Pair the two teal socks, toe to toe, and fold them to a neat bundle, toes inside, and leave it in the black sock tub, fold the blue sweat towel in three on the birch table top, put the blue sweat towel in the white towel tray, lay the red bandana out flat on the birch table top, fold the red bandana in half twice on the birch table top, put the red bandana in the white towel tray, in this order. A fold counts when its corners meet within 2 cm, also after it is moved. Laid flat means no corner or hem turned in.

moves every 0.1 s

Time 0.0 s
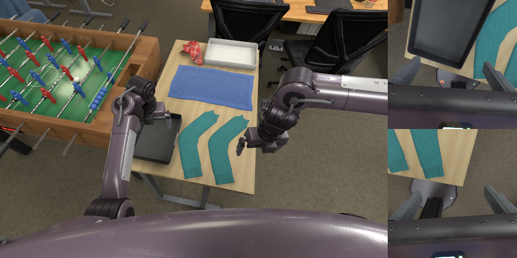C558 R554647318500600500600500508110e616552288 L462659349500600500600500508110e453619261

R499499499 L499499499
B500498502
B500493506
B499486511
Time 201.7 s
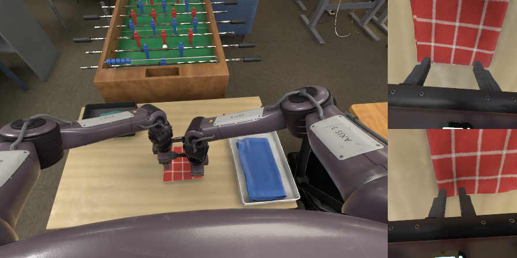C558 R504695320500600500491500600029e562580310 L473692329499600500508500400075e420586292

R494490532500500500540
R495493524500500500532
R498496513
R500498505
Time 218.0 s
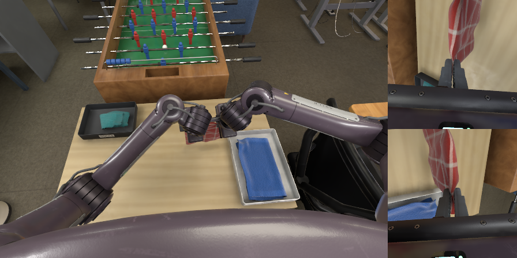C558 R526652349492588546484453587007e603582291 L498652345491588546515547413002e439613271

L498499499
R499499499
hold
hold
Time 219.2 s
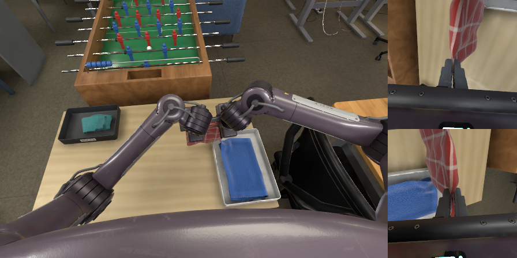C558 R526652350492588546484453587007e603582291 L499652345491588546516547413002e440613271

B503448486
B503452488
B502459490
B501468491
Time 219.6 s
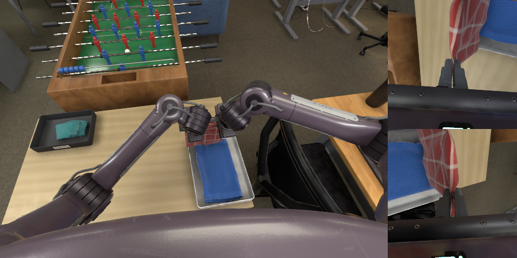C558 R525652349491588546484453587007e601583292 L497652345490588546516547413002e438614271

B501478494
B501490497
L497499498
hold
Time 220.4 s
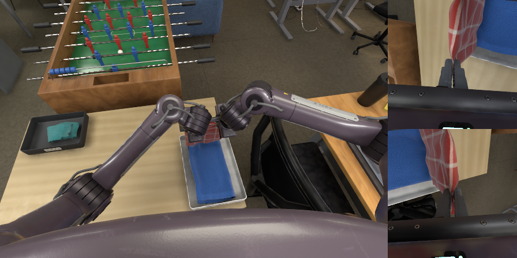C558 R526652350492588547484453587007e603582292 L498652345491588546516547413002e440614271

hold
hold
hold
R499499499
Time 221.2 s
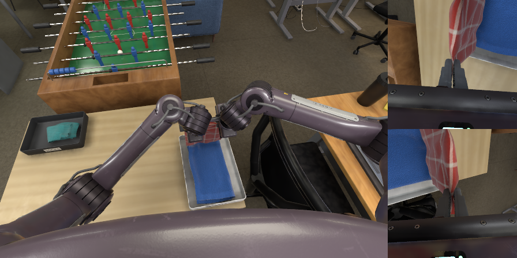C558 R525652350492588546484453587007e602582292 L498652345490588546516547413002e439614271

hold
hold
hold
hold
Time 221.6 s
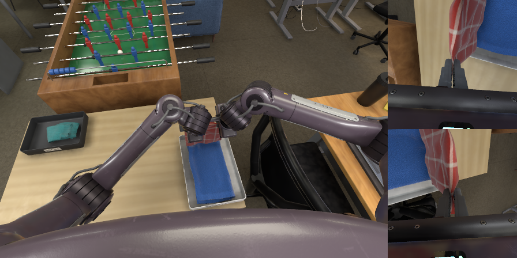C558 R526652350492588546484453587007e603582292 L498652345491588546516547413002e440614271

hold
hold
hold
hold
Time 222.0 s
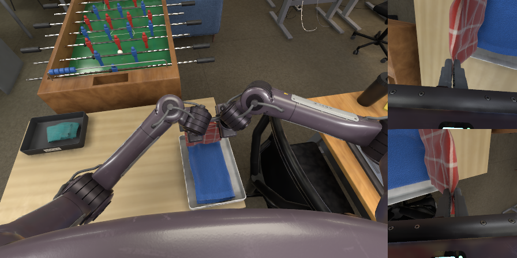C558 R526652350492588546484453587007e603582292 L498652345491588546516547413002e440614271

hold
hold
hold
R500504498 L501504498
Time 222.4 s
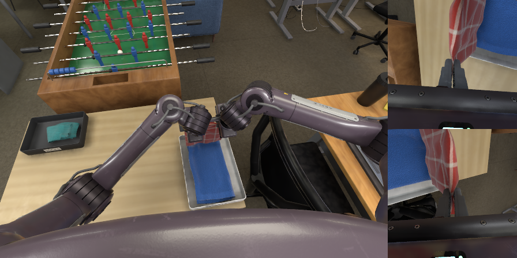C558 R525652350492588547484453587007e603582292 L498652345491588546516547413002e440614271

R501510496499500500500 L502510496499501499500
R503517489498500500500 L503517489498501499500
R504520481498501500500 L505521481498501499500
R505520471498501500500 L506520471498500499500
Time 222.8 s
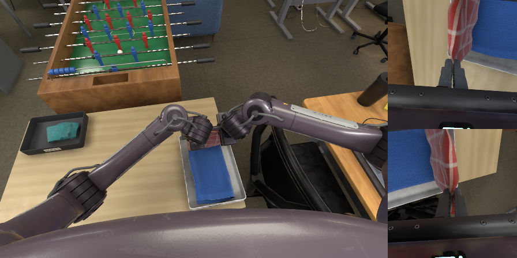C558 R527660344492589544485455588007e604584289 L500660339492589544515545412002e436613272

R506518463 L506517463498500499500
R506518460499500500500 L506518459
R506521460498500499500 L506521460499500500500
R505526463 L505527464
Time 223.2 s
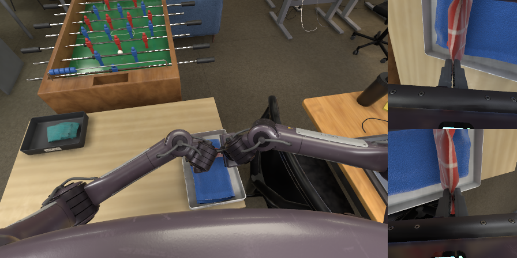C558 R530669328493591542484458589007e609586283 L504669323492590542516543411002e432615267

R504531466 L505532467499500499500
R505534467e506501491 L504534468
R505534467e503501495 L504534467
R504532469 L504532468
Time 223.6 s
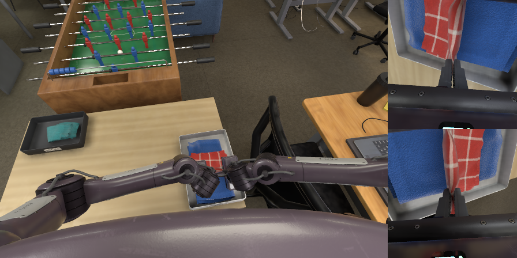C558 R533684313494591541484458589007e612587278 L506684308492590542516543411002e428612271

R504530470500500501520 L504530470500501500523
R503525475 L504525474
R502519481 L502519480
R501512487 L501512487
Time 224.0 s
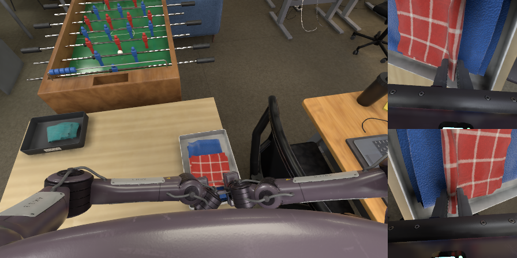C558 R535695303493591541484458589022e610590277 L507695299493590542515543411021e430611274

R500506492 L501507492
R499502497
R499500498 L500499497
R500495495 L500495495
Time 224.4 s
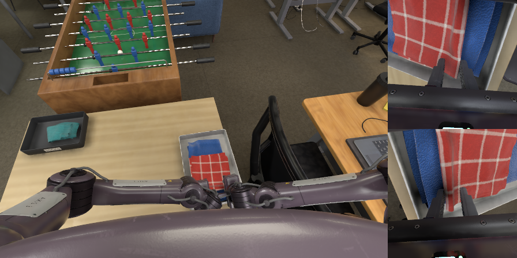C558 R535696302493591541485458589027e610591277 L508696297493590542515543411025e431611274

R501489491 L500490492
R501482489 L501482489499500500500
R500476489498500499500 L501476488497500499500
R498474498495500499500 L500474497495500499500
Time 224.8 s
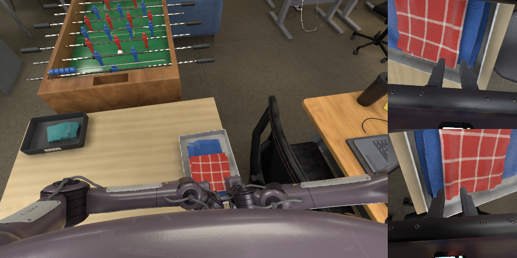C558 R535687298493592539484460590027e613588275 L509687293494592539516539409025e429613269

R497474507493500499500 L498474508493500499500
R498477514491500498500 L497476515492499499500
R498481518491500498500 L496481518492499499500
R497483520490500498500e484508518 L496483521491500498500
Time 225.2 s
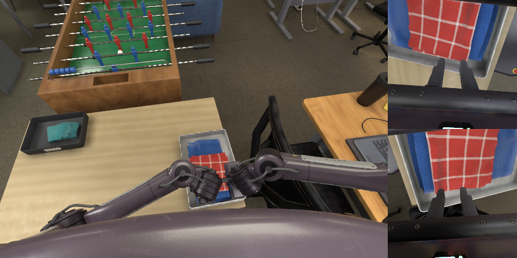C558 R534678305495596527483472595027e613588274 L508678300495596527516527405025e432621253

R497485519491500498500e482504523 L496485520492500498500
R497487517492500498500e483503520 L495487516493500499500
R497490511494500498500 L496490511495499500500
R498495504 L498495504498499500500
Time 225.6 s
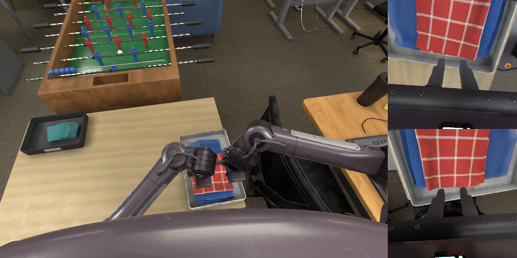C558 R533673311497598517483482597027e607590281 L506673306497599517517517403025e446624243

hold
R499499499500500500500
R499499499 L499499500
hold
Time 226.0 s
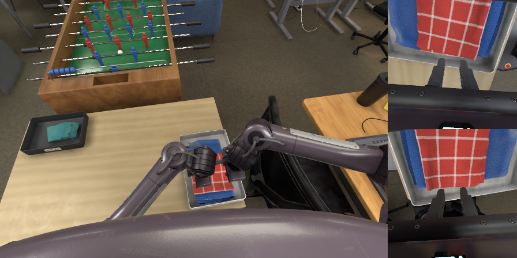C558 R533673311497598517483483597027e606590282 L506673307497598517517517403025e446624243

R500502502499500500500
R500506507498499499500
R499512515495496498503
R498519525491494497500
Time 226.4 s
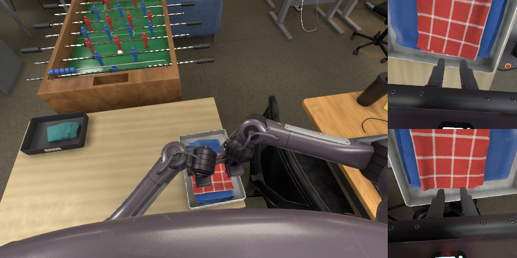C558 R533677317498599511479489597027e604591285 L506673307497598517517517403025e446624243

R498524532490493497500
R499526534489493497500
R500526531490494497500
R500526526491494498500
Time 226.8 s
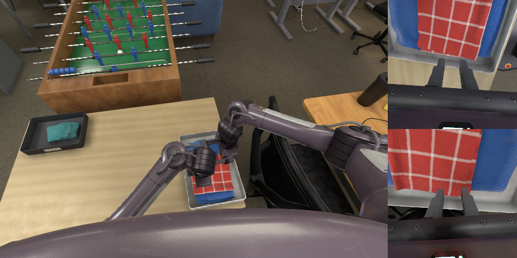C558 R533689331502600494469506595030e589593293 L506673306497598517517517403025e446624242

R500525518494496499500
R500523509497498499500
R500519502
R500513500
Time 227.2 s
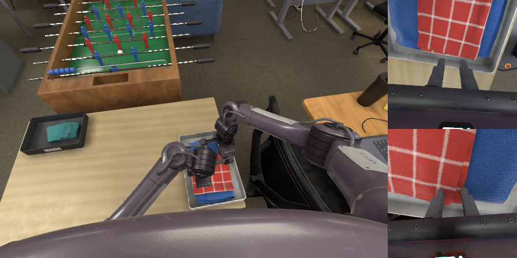C558 R533699335504599490466511593030e579596297 L506673306497598517517517403025e446624242

R501508499
hold
R500501499501500500495
R499501500
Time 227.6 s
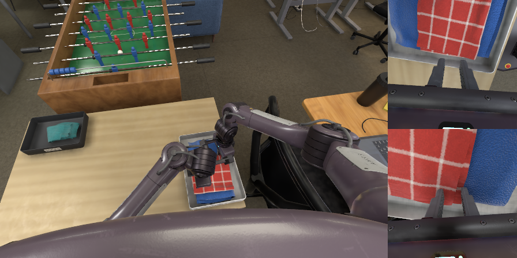C558 R533700335503599490466510593029e578596297 L506673306497598517517517403025e446624243

R499501501500500500490
R499500501500501500490
R499500501
R499501501500500499494
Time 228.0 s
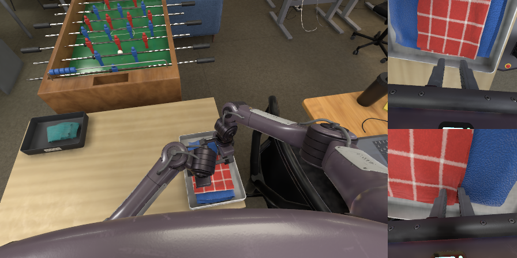C558 R533700336503599490466510594017e577596297 L506673306497598517517517403025e446624243

R499501501500500499493
hold
R500500500500500500500
hold
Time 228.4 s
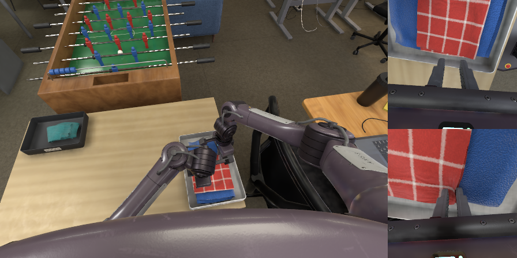C558 R532700337504599490466511593013e576596298 L506673307497598517517517403025e446624243

hold
hold
R500500499500500500503
hold
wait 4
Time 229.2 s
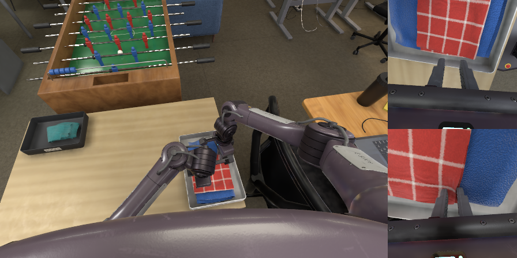C558 R532700337503599490466511593015e576596298 L506673306497598517517517403025e446624243

R499498499
R500494498501500500507
R500488498
R500483497500501500504
